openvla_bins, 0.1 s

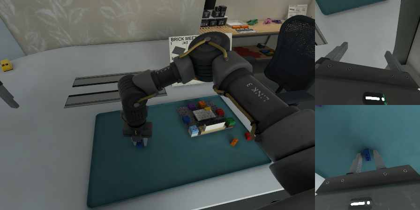R -75 163 627, 0 71 70, 100 4 -5, 34. L -410 39 353, 0 71 70, -19 69 -70, 110. Base. Camera 582, 0 -71 -70

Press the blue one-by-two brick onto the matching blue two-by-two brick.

128 128 128 128 128 128 1 128 128 128 128 128 128 255 128 128 128
